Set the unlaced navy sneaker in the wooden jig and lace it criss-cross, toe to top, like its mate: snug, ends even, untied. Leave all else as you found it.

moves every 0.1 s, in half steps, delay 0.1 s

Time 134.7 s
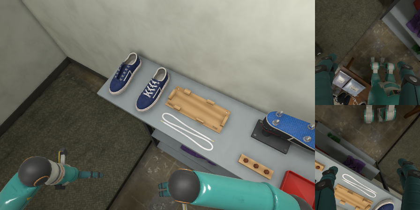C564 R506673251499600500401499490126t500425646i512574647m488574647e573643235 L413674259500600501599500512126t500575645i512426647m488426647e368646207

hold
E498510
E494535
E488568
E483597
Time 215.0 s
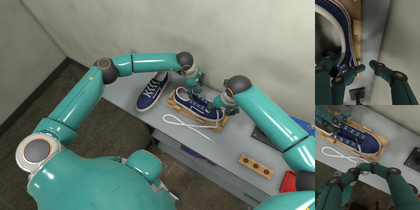C564 R548682325497599511600503497015t500483646i512492633m488538646e578618250 L533703367535593505550477584037t500512645i512428647m488488646e442632345

R504514510502484496500 Li500498499
R508518505505486497500
R507518500506486498500 Li500498498
R510518496508488502500 Li500498499
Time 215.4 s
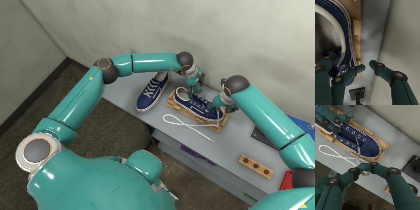C564 R549685326498599514600501507015t500483646i512492633m488538646e578620250 L533703367535593505550477584037t500512645i512427647m488488646e442632345

R510518496511488502500 Li500499499
R510518494511490502500
R508516495511490502500 Li500502501
R507514496509492504500
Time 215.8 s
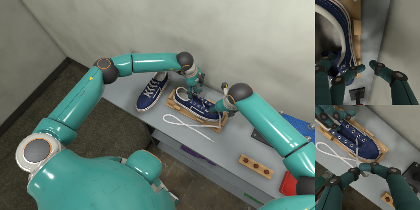C564 R551689326495598521599501516015t500483646i512492633m488538646e582623245 L533703367535593505550476583038t500512645i512426646m488488646e442632345

R505510497505494504500
Li500502501
Li500502501
hold
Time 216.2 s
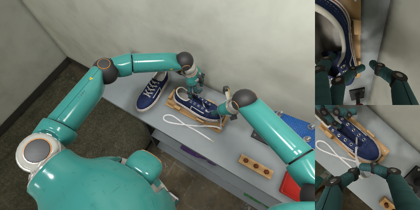C564 R552691325493597524598503520015t500483646i512492633m488538646e582624243 L533703367535593505550476584037t500512645i512427646m488488646e442632345

Li500502501
Li500502501
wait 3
R504506500506496501500 L502490499
R509512499510492505500 L502478499i500501500
R513516499516486511500 L504464495i500499500
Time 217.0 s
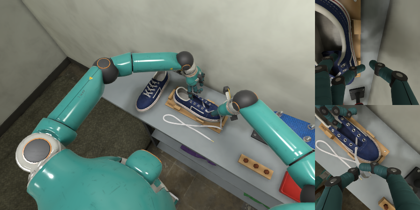C564 R553692325491596526598503522015t500483646i512492633m488538646e583624242 L533701367535593505550476583037t500512645i512429647m488488646e442632345

R516520499521482515500e518522453 L509458492
R519524497525480517500e517526449 L529462482502508499500
R519522497524482515500 L546474468503518498500
R517518496519486511500 L557488456503528498500
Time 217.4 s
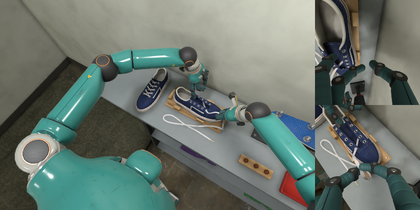C564 R556697325476588540592509537015t500483646i512492633m488538646e587631231 L539693362537593504555475580037t500512645i512427647m488488646e445628344

R512512500515490509500 L560496457503532498500
R506506501 L552508459502530496500
R502502499503498501500 L542516466502524496500
L529524479503514498500
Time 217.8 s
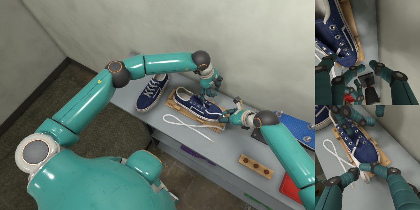C564 R558698325470585544590509542015t500483646i512492633m488538646e587633228 L550694354538592498570472566037t500512645i512427647m488488646e456630337

R500500500 L519530488
L510532494
L505528497
L503522501500500500500
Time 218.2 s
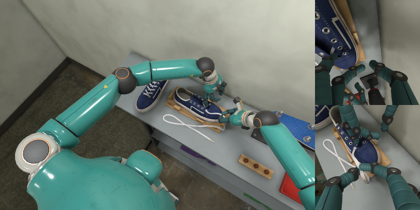C564 R558698325470585544590509542015t500483646i512492633m488538646e587634228 L553700352539592498571472564037t500512645i512427647m488488646e459634334

L501520502
L500516500
L498512501
Li500498499
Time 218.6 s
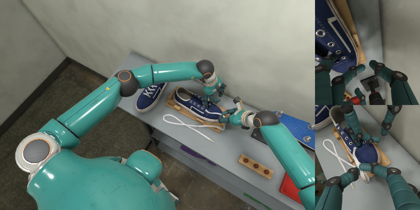C564 R558698325470585544590509542015t500483646i512492633m488538646e587633228 L553704352539592498571472564037t500512645i512427647m488488646e460636333

L500504500
hold
L500504500
hold
R498500501499500498500 L498504501
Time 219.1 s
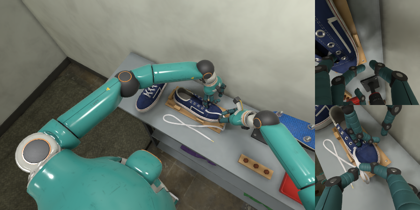C564 R558698325470585544590509542015t500483646i512492633m488538646e587634228 L553704352538592497571472564037t500512645i512428647m488488646e460636333

R498498501496502498500 L495504503
R497498502495502496500 L490504506
R497498502494502494500 L487502509i500499499
R497498502493502493500 L487502509
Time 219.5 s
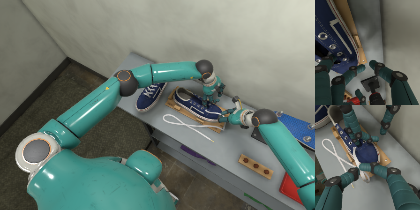C564 R557698325473587542591508541015t500483646i512492633m488538646e587632230 L551704353538592497571472564037t500512645i512427647m488488646e458636334

R497498502493502493500 L487500509
R494498502493502493500 L487500509
R496498500493502493500 L487498509
R497498502495502496500 L490498506
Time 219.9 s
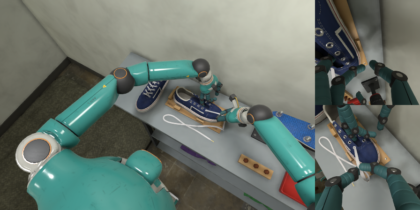C564 R556698325478590538592506539015t500483646i512492633m488538646e586631232 L549704354538592498571472564037t500512645i512427646m488488646e456636336

R498500501496502498500 L493498504
hold
L500500500
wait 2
R498500501499500498500 L498500501
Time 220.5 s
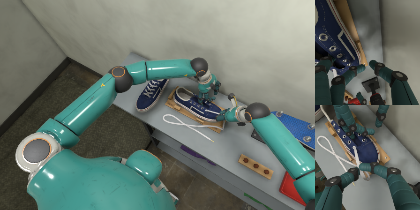C564 R556698325480591536592505538015t500483646i512492633m488538646e586630234 L548703355539592498571472564038t500512645i512427646m488488646e454635337

R497502502 L497500502
R495502503498502497500 L496498505
R495504503495502496500 L494498506
R495504503 L494498506i500499499
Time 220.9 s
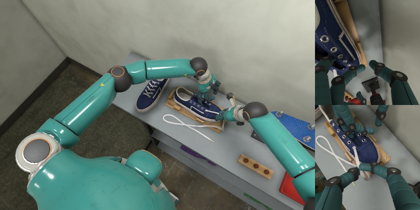C564 R555698326482592535593504537015t500483646i512492633m488538646e585630236 L547703356539592498571472564038t500512645i512427646m488488646e454635338

R498504504497502495500 L492498505
R495504503497502495500 L492498505
R493502504495502496500 L492498505
R493504504495502496500 L492500505i500499500
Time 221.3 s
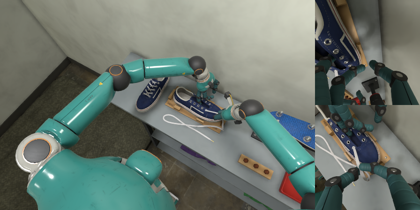C564 R554699327485594532593502536015t500483646i512492633m488538646e584629238 L545702357539592498571472564037t500512645i512427645m488488646e452635339

R496504505 L492500505
R495504503496502498500 L493500504
R495504503495502496500 L493500504
R495502503 L495500503
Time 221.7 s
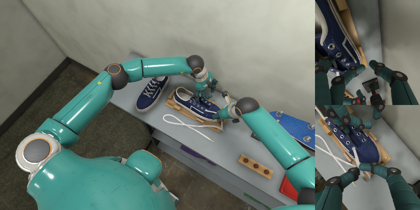C564 R553700327488595530594501535015t500483646i512492633m488538646e583629241 L544702358539592498571472564038t500512645i512426645m488488646e450635340

R498502504498500497500 L497500502
Li500499499
hold
L500500500
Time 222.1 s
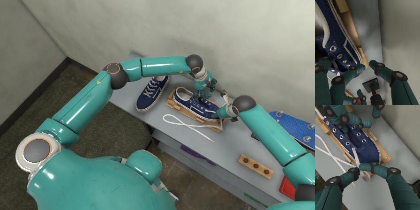C564 R553700328490595529594500535015t500483646i512492633m488538646e582629242 L543702358539592498571472564038t500512645i512426645m488488646e450635340

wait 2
R498502501 L497500502
R497504502 L495500503
R495506503497500499500 L492500505
R496506505496500498500 L490498506
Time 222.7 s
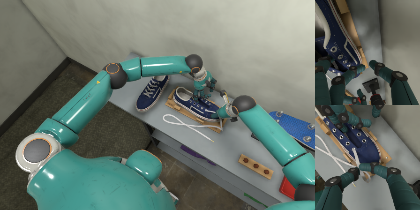C564 R553700328490595529594500535015t500483646i512492633m488538646e582630243 L543702358539592498571472564038t500512645i512426645m488488646e449634341

R494506506498500497500 L491498508
R494506506498500497500 L490500506
R494506506498500497500 L490500506
R494506506498500497500 L488500508
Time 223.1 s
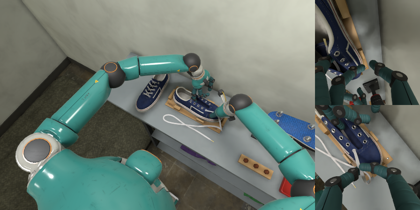C564 R552702329492596526594499535015t500483646i512492633m488538646e581630246 L540702360539592498571472564038t500512645i512425645m488488646e447634342

R494508506498500497500 L488500508
R494508506496500498500 L490500506i500499499
R494506506496500498500 L490500506
R496504505498500497500 L490500506
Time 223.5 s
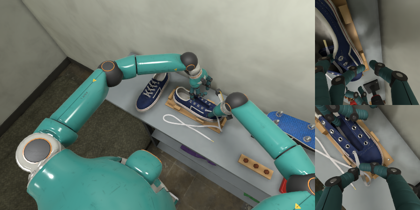C564 R550703330493597524594498535015t500483646i512492633m488538646e579631249 L538702361539592498571472564039t500512645i512425644m488488646e445634343

R496504505 L492500505
R496504505499500498500 L495500503
hold
hold
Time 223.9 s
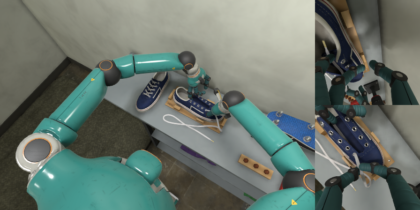C564 R550704332495597523594496535015t500483646i512492633m488538646e578631251 L536702362539592498571472564039t500512645i512424644m488488646e443634344

hold
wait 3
L500496500i500499500
L500492500
L501484502
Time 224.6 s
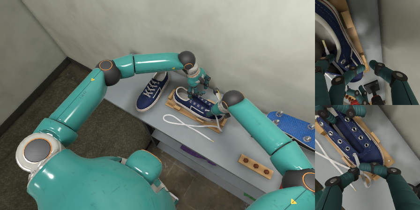C564 R550704332495597523594496535015t500483646i512492633m488538646e578631250 L536701362539592498571472564039t500512645i512424644m488488646e443634344

L501478502
L501470502
L498468501
L486472497499504506500
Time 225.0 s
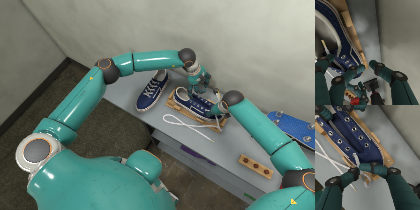C564 R550704332495597523594496535015t500483646i512492633m488538646e578631250 L537697363539592498571472564039t500512645i512423644m488488646e443631344

L470480491499510510500
L452494483499518517500
L438506480499522524500
L437514479499522524500
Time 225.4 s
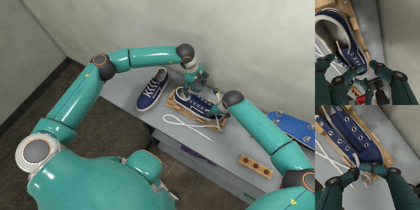C564 R550704332495597523594496535015t500483646i512492633m488538646e578631250 L528693360529595494579479557039t500512645i512423644m488488646e439627346

L443516482498518520500
L464518488500512514500e494494502
L482514495500506507500
hold
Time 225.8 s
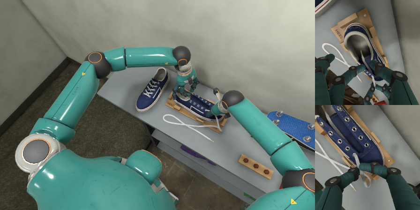C564 R550704332495597523594496535015t500483646i512492633m488538646e578631250 L518696357516598492587490548039t500512645i512423644m488488646e437626347

hold
hold
R500500500
L500500500
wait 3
R498502501
R497502502
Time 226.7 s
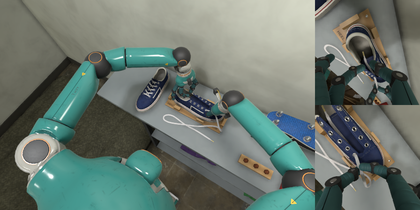C564 R550704331495597523594496535015t500483646i512492633m488538646e578631251 L518697357516598491588490547039t500512645i512423644m488488646e437626347

R496504505
R494506506
R494506506
R496504505
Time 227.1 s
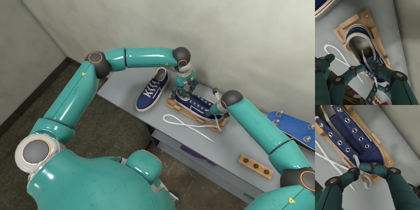C564 R549705332495597523594496535015t500483646i512492633m488538646e577632252 L518697357516598491588490547039t500512645i512423644m488488646e437626347

hold
hold
hold
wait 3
L506480501497500499500
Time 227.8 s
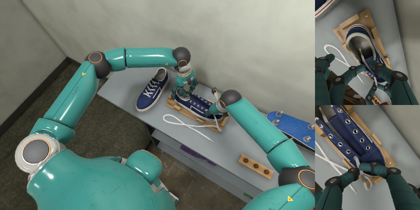C564 R548706333495597523594496535015t500483646i512492633m488538646e577632252 L518697357516598491588490547039t500512645i512423644m488488646e437626347

L515462505495498496500
L539468513491494487500
L562490520487492480500
L572506523485490476500
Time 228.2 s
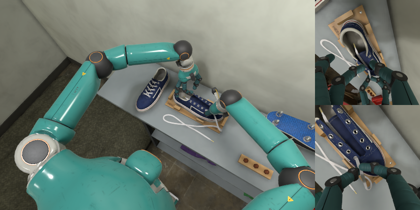C564 R548706333495597523594496535015t500483646i512492633m488538646e577632252 L526691359524596486585486551039t500512645i512423644m488488646e441627345

L568512521486490478500
L544522513492492484500
L517528501
L502528496
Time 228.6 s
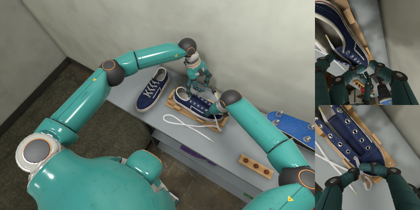C564 R548706333495597523594496535015t500483646i512492633m488538646e577632252 L536695362536591481580481557039t500512645i512423644m488488646e448632342

L498524494
L500520493
L500516493
L500516496
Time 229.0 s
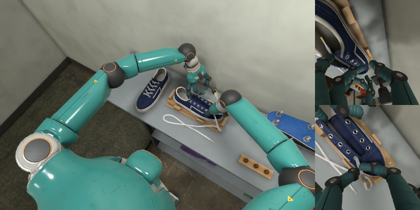C564 R548706333495597523594496535015t500483646i512492633m488538646e577632252 L536700360536591481580480557039t500512645i512424644m488488646e447635342

L499514498
L501510502501500497500
L503502505504498495500
L501498509507496496500
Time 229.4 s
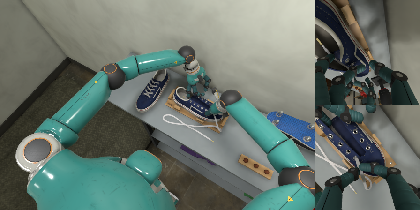C564 R548706333495597523594496535015t500483646i512492633m488538646e577632252 L536702360538591482579478557039t500512645i512423643m488488646e446636342

L502494511508494495500
L502492511508496495500
L503490508507496496500
L500486504
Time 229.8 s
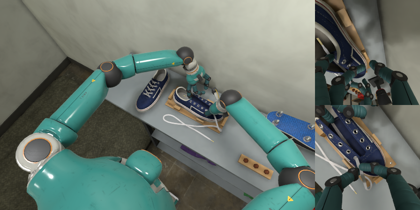C564 R548706333495597523594496535015t500483646i512492633m488538646e577632252 L536701362541591488577473558040t500512645i512423643m488488646e444635343

L499480503502500499500
L500476500
L499474498
L490476495500502504500
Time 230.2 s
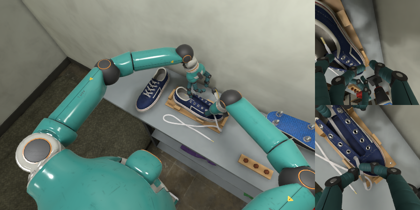C564 R548706333495597523594496535015t500483646i512492633m488538646e577632252 L536696363542590490576472558040t500512645i512423643m488488646e442632344

L476478492502504511500
L454490484503508519500
L434502478506512527500
L430508476505514530500
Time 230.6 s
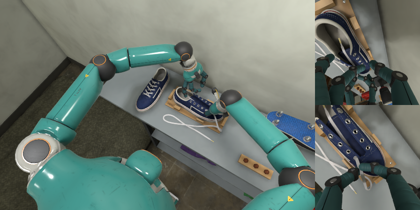C564 R548706333495597523594496535015t500483646i512492633m488538646e577632252 L527693359529595490583481553039t500512645i512423643m488488646e439627346

L439510479506514527500
L464516488502508518500
L485518495
L497514499
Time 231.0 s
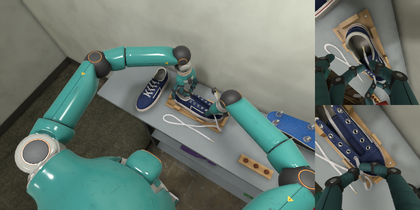C564 R548706333495597523594496535015t500483646i512492633m488538646e577632252 L518696356516598491588491547039t500512645i512423643m488488646e437626347

L500506500500502500500
L500500500
hold
hold
hold
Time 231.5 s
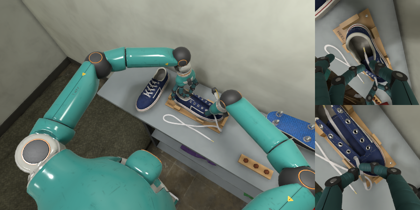C564 R548706333495597523594496535015t500483646i512492633m488538646e577632252 L518697357515598491588491547039t500512645i512424644m488488646e437626347

hold
hold
Li500502501
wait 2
Li500502501
Li500502501
Li500502501
Li500502501
Li500502501
Li500502501
Li500502501
hold
Li500501501
Li500500501
L500500500503506501500i500499500
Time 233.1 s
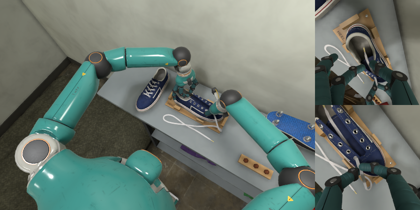C564 R548706333495597523594496535015t500483646i512492633m488538646e577632252 L518697357515598491588491547037t500512645i512429647m488488646e437626347

L499502503506514501500
L498502504507524500500
L495504508507532500500
L495504508510536501500
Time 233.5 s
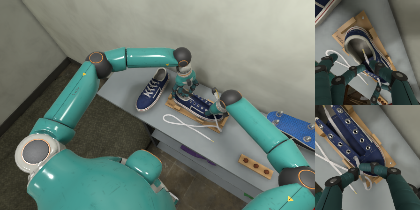C564 R548706333495597523594496535015t500483646i512492633m488538646e577632252 L517697357514599493594489531037t500512645i512428647m488488646e438626347

L494504506510536501500
L496504505510534501500
L495504508510534501500
L495504508512536500500
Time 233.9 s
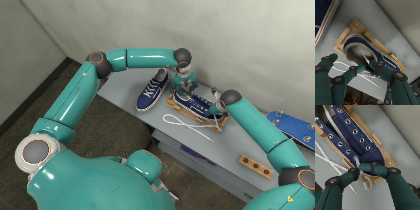C564 R548706333495597523594496535015t500483646i512492633m488538646e577632252 L516698359511599497599489504037t500512645i512428647m488488646e438626347

L494504506510534501500
L496508505507530500500
L498514504507524500500
L499524503504514500500
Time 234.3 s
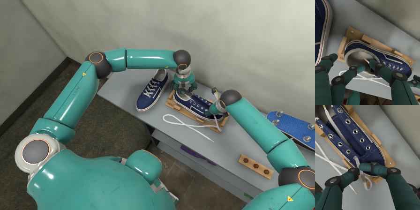C564 R548706333495597523594496535015t500483646i512492633m488538646e577632252 L515700360511599501598489481037t500512645i512428647m488488646e437627347

L500528500
L500526500
L500520500
L500516500
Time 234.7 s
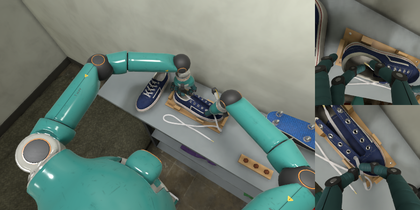C564 R548706333495597523594496535015t500483646i512492633m488538646e577632252 L515705360511599501597489479037t500512645i512428647m488488646e438629347

L500512500
L500506500
hold
Lm500500501
hold
Lm500500501
hold
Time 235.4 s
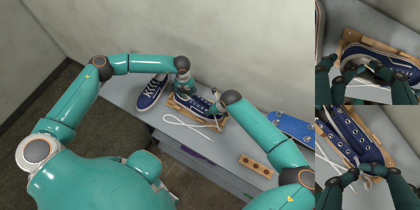C564 R548706333495597523594496535015t500483646i512492633m488538646e577632252 L515707360511599501597489479037t500512645i512428647m488489647e438630347

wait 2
L500498500m500499499
Lm500497499
L500498500
hold
Lm500498501
hold
Lt500495499m500504500
Lm500504500
